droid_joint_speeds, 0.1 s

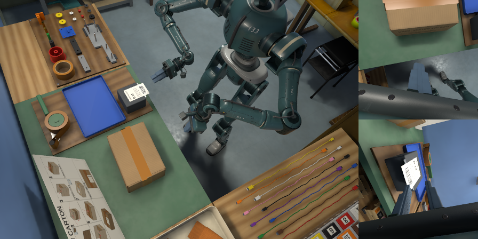R joints 46 45 -96 121 -29 -86 11, 459 -169 136, 94 -11 -31, 31 -2 95, 30. L joints 82 45 -77 94 80 -81 17, 549 197 257, 26 -15 -95, -51 -86 0, 0. Torso joints 469. Base. Camera 974 527 1268, -37 -33 -87, -79 60 11

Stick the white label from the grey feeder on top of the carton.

[-0.26, -0.20, -0.20, -0.69, -0.99, 0.13, 0.53, 0.73, 0.00, -0.01, 0.00, -0.01, 0.00, 0.00, 0.00, 1.00, -0.001, 0.000, 0.000, 0.00]
